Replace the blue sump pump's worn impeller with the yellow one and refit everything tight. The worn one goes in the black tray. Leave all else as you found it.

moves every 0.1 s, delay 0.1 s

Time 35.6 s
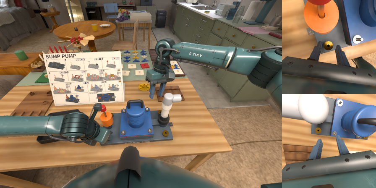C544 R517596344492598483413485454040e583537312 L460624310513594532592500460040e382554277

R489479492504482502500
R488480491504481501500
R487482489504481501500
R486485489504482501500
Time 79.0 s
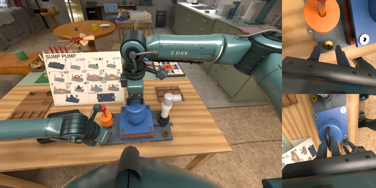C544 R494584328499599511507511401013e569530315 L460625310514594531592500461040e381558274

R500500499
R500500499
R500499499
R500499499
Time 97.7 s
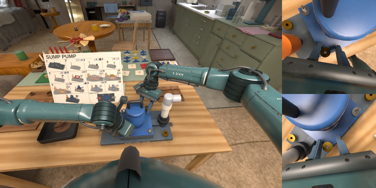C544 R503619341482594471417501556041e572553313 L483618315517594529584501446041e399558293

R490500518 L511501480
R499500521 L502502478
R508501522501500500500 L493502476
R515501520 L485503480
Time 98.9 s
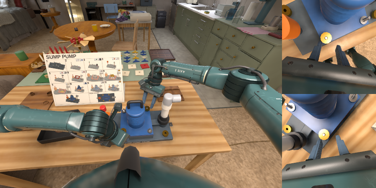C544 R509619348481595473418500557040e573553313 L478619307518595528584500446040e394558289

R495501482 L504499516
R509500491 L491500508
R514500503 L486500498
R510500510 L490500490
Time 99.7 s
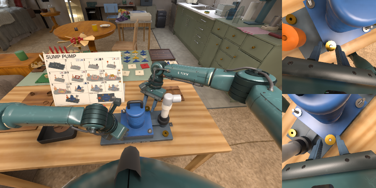C544 R508619343481594472418500557040e576553312 L478619312519594529584500445040e394557288

hold
hold
R499500500500499500480 L500500501500493500480
L500500501500489500500
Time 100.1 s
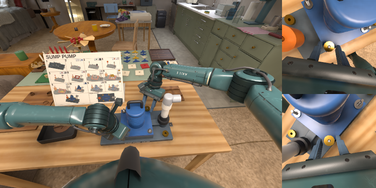C544 R508619343481594472417500556040e576553313 L479619312518594529584500446040e394557289

R500500500500506500500 L500500500500498500500
R500500501500514500500 L500500499501510500500
R500500501500518500500 L500500500501516500500
R500500500500519500500 L500500500500517500500
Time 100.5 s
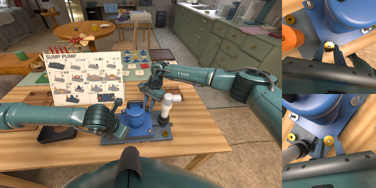C544 R508619343478594475425500566027e577553312 L479619312519594529583500444027e395558289

R500500500500519500491 L500500500500518500491
R500500500499519500500 L500500500500518500500
R500499501499520500500 L500500500500518500500
R500499501499519500500 L500500500500518500500
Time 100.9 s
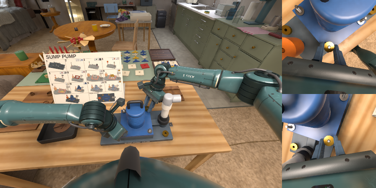C544 R507619343472594482445500583027e582553311 L479619312526594523567500426027e392555288

R500499501500513500500 L500500500500519500500
L500500500501518500500
L500500500501512500500
hold
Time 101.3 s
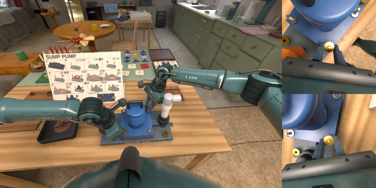C544 R507619343470594485456500590027e584553310 L479619312531594517548500412027e390553287

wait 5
R500499502
hold
hold
R500500500500500500500
hold
hold
hold
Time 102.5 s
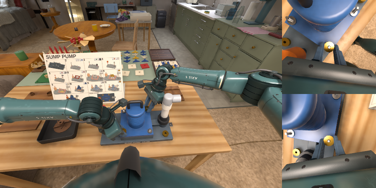C544 R507619343469594485456500590027e584553310 L479619312531594516547500412027e390552287

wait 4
R500500500500500500513 L500500500500502501513
hold
L500500500500501500500
hold
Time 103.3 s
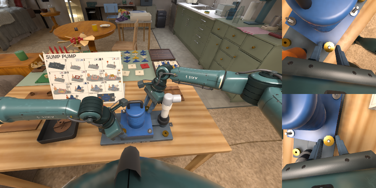C544 R507619343469594485456500590040e584553310 L479619312530594516546500411040e390552287

R500500500500499500500 L500500499500499500500
R500500501500494500500 L500500499500493500500
R500499501500488500500 L500500500500486500500
R500499500500484500500 L500500500500483500500
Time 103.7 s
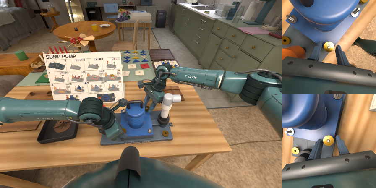C544 R508619344470594483451500587040e584553310 L479619312529594518552500415040e390553287

R500500500500483500500 L500500500500483500500
R500500500500483500500 L500500500500483500500
R500500500500483500500 L500500500500482500500
R500500500500483500500 L500500500500482500500
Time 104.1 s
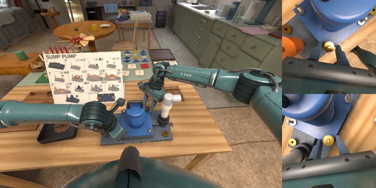C544 R508619344476594476430500572040e579553311 L479619312524594525572500431040e392555288

R500500499500483500500 L500500500500483500500
R500500499500483500500 L500500500500483500500
R500501500500483500500 L499500500500483500500
R500501500501483500500 L500500500500483500500
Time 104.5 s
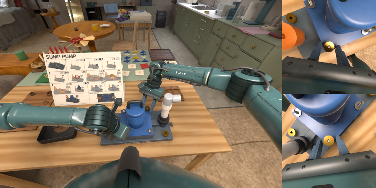C544 R508619343483594470414500551040e575553313 L479618312516594531588500453040e395558289

R500500500501484500500 L500500500500485500500
R501499500500491500500 L500500500500491500500
R500500500
R500500500500500500500
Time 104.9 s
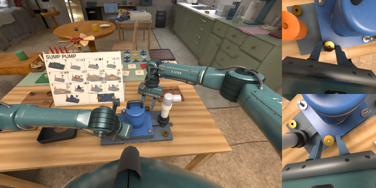C544 R508619343488594468406500535040e571553314 L479619312511594533595500469040e398561291

hold
hold
hold
R500501500
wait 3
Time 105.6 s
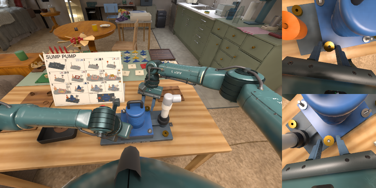C544 R508619343488594468406500535040e570553314 L479619312511594533595500469040e398561291

R500500500500500500480 L500500500500500500480
hold
hold
hold
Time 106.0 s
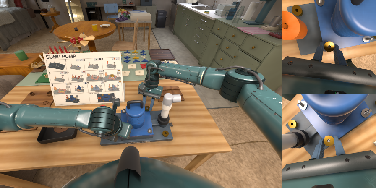C544 R508619343488594468406500535028e570553314 L479619312511594533595500469028e398561291

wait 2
R500500500500502500490 L500500500500502500490
R500500500500509500500 L500500500500509500500
R500500500500517500500 L500500500500516500500
R500500500500522500500 L500500500500521500500
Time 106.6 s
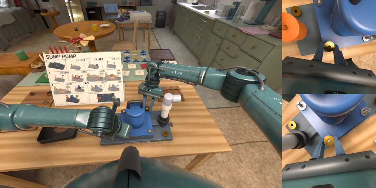C544 R508619343486594469408500540027e571553314 L479619312513594533593500463027e398560290

R500500500500521500500 L500500500500521500500
R500500501499514500500 L500500500500514501500
L500500500500507501500
R500500501500504500500
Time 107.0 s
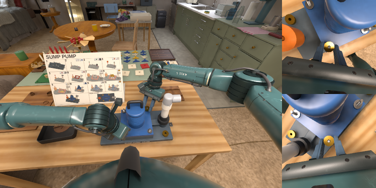C544 R508619343480594472418500558028e576554312 L479619312518594529585500447028e394558289

hold
hold
R500500501500503500512 L500500500500503500512
hold
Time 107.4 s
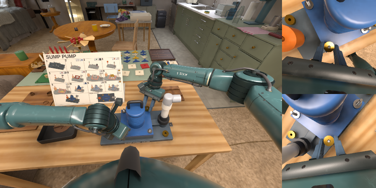C544 R508619343480594472419500558029e576554312 L479619312519594529584500446029e395558289

hold
hold
R500499499500499500500 L500499500500500500500
R500494500502494501500 L500494500498495499500
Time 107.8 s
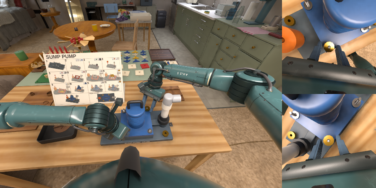C544 R508619344479594473420500560040e576554312 L479619312519594529583500444040e394557289

R500487501505488503500 L499488500495488497500
R499481503508479506500 L497487501492477494500
R499477504510471508500 L494488504489468492500
R502474502512466508500 L491489506487464492500
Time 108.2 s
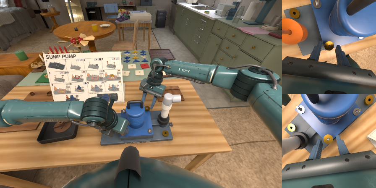C544 R507613344479595476408490539040e577551312 L478614312519595525594490467040e394557289

R504471499513464508500 L490488507487463492500
R506468496513464507500 L490488506487463493500
R507467494513464507500 L490489506487463494500
R506466489513464506500 L490491506487463495500
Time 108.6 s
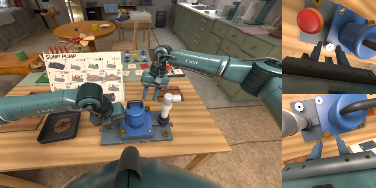C544 R510598343479597484406476476040e584545311 L473608316518597515592478532040e391557286

R506465485512464505500 L491492506487463496500
R505464481512465504500 L491492506488463497500
R504466477512466503500 L492492508488463498500
R506469473512466503500e515484492 L494492513488463499500e504496505
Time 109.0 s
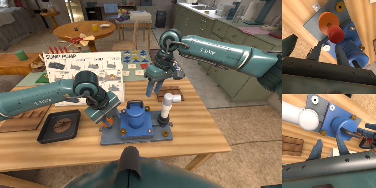C544 R512583335480598492434480428040e590538308 L469605318517598506559485580040e391557286

R509474470511466502500 L496493516488462499500e506495507
R513482468511465502500 L498496515488462500500
R514490469511465501500 L500498512488463501500
R513500473512464500500 L501498511488463502500
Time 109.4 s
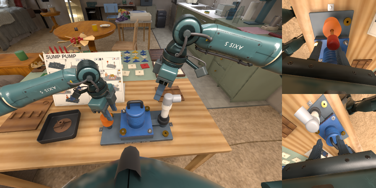C544 R516574323479598498474492404040e597535305 L468603324516599498513500599040e393556288

R511509478512463500500 L501500512488462502500
R509519485512463499500 L501503515489462503500
R507525490512463498500 L502506518489463504500
R507532493513463497500e511511491 L500509519488463505500
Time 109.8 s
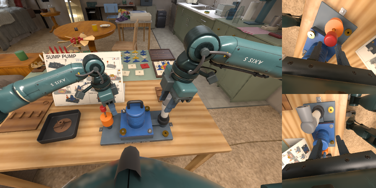C544 R520580315480598505529510405040e604537300 L469603330515598490457516589040e398557292

R507537494513463497500 L497512517488462506500
R507541495512463496500 L493515513489462507500
R508544496512463495500 L490517511489463507500
R507545499513462495500 L489518509489463508500
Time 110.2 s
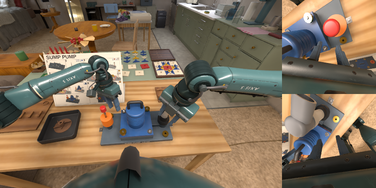C544 R523597312480597512575523438040e608544296 L467609337515597481415522548040e404559295

R507544501513463494500 L489518507489463509500
R507539502513463493500 L490519506489464510500
R507534504513463492500 L489519505490466510500
R506529505513464492500e502505497 L490519504492471509500
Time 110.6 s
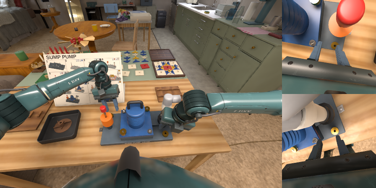C544 R526615312480596519597521493040e611552292 L462617340514595472401513493040e407561296

R505524505512464491500e500501500 L491517503494478508500
R503519504512464490500e499500502 L493514502496485505500
R502514503512467491500e498499502 L494511501497491503500
R501507502507480494500
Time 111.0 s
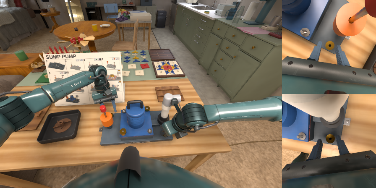C544 R528624314481595526588505547040e611552292 L458624341514594469407501463040e409564296

hold
L500500500
L500500500
R500502500
R500510499
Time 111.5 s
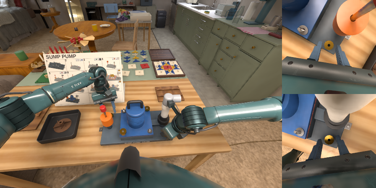C544 R528625314481594528582500557040e610552292 L458625341514594468408500461040e409564296

R500516499 L500503500
R500511500 L500511499
L500517499
L500512499
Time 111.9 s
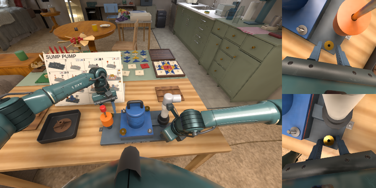C544 R528630314481594528582500557040e610554292 L458627340514594468408500461040e410565296

hold
hold
R500500500500500500480 L499500500500500500480
hold
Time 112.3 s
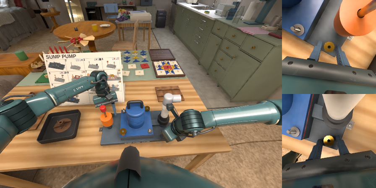C544 R528630314481594528582500557040e610554292 L458630340514594468408500461040e410566295

hold
hold
hold
hold
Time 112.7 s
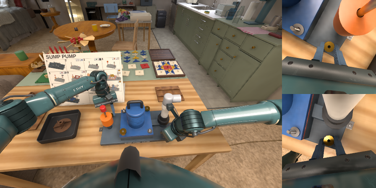C544 R528630314481594528582500557028e610554292 L457630340514594468408500461027e410566295

L500500500500500500491
R500498500500497500500 L500498500500497500500
R500495500500494500500 L500494501500492500500
R497488497500492500500 L504486502500489500500
R491481493500491500500 L510477505500488500500
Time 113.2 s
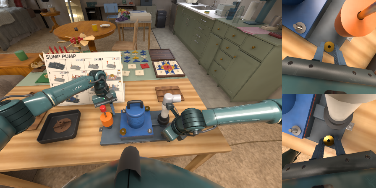C544 R528628314479594527579500562028e610553292 L458628340516594469411500454027e409566295

R483476492500491501500 L517470505500488500500
R475473492500490501500 L523467504500488500500
R472473494500490500500 L527471501500488500500
R473474497500490500500 L528478499500488500500
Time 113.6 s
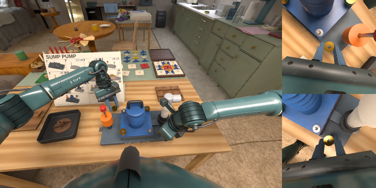C544 R520618311475594523569500573028e608549295 L466615342521594473421500439027e409562297

R476484502500491500500 L525489498500489500500
R480497509500492500500 L520502498500491500500
R486504509500494500500 L512507499500494500500
L505504499
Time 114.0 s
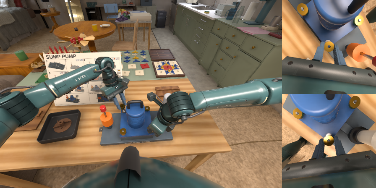C544 R510613313472594520558500581028e598547303 L476613342525594477432500427027e413562298

R499501500
hold
hold
hold
R500501500 L500499499
